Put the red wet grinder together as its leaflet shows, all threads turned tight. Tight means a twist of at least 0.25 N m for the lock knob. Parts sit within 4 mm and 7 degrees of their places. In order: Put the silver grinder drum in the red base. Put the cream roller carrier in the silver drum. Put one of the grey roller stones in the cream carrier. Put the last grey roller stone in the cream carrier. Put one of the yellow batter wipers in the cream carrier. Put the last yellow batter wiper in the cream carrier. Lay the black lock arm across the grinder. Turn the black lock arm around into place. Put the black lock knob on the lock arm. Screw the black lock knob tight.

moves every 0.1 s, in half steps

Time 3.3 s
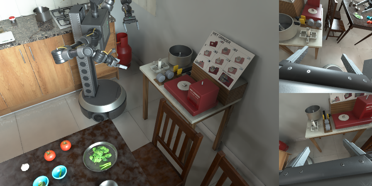C542 R466755618571559539552495415110e355728606 L480753751525564428407497465110e456665847

hold
R500496500 L500496500
R500488500e500490500 L500488500e500490500
R500476500e500476500 L500476500e500476500
R500464500e500462500 L500466500e504464499
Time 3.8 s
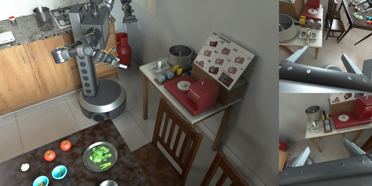C542 R466753618571559539552495415110e355726606 L480751750525564428406497465110e456663847

R500456500e500456500 L500456500e500456500
R500446500e500452500 L500446500e492450503
R500442500e502452499 L500442500e489448506
R498448501e502454499 L499448503e493452505
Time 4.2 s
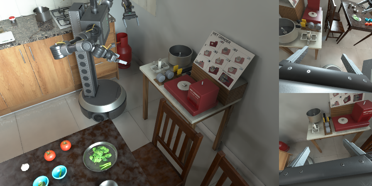C542 R466744618571559539552495415110e355717606 L480743750525564428406497465110e455654847

R501452502e500454500 L501452502e499454503
R501456502e500454500 L500456500e504454499
R500452500e500452500 L500452500e502452499
R500450500e500452500 L500452500e500452500
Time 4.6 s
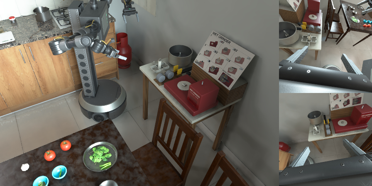C542 R466735618571559539552495415110e355708606 L480733751525564428406497465110e455645847

R500452500e500452500 L500452500e500454500
R499454503e500454500 L498454501e500454500
R500456500e498454501 L500456500e502454499
R500456500e500454500 L500456500e502454499
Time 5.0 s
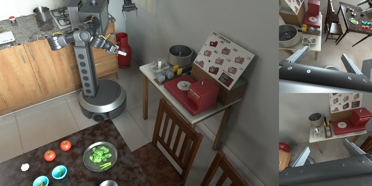C542 R466725618571559539552495415110e355699606 L480723751525564428406497465110e454636847

R500454500e500454500 L500454500e502454499
R500454500e500454500 L500454500e502454499
R500452500e500452500 L500454500e500454500
R500454500e500454500 L500454500e498454501
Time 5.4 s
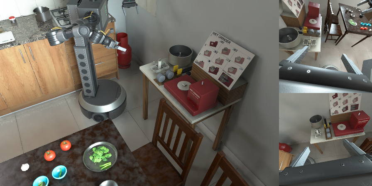C542 R466717618571559539552495415110e355690606 L480715751525564428406497465110e455627847

R500456500e500456500 L501456502e498456501
R500456500e500456500 L500456500e500456500
R500458500e500456500 L500458500e502456499
R501462502e498458501 L498462501e506458498
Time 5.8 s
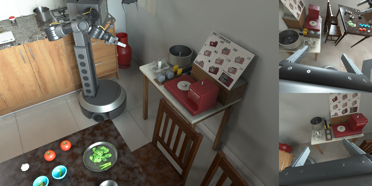C542 R466708618571559539552495415110e355681606 L480707751525564428406497465110e454618847

R499472503e498462501 L501470502e511462496
R498482501e498476501 L500482500e509476497
L500494500
R502498499
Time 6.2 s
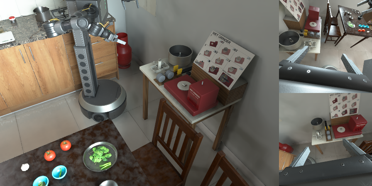C542 R466703618571559539552495415110e355676606 L480702751525564428407497465110e456613846

hold
hold
hold
B500500498
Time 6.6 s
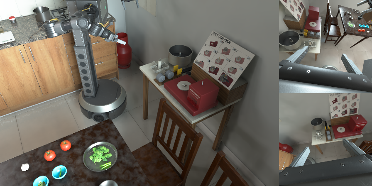C542 R466703618571559539552495415110e355676606 L480702751525564428406497465110e456613847

B500500492
B500500483
B500500473
R497500497 B500500465
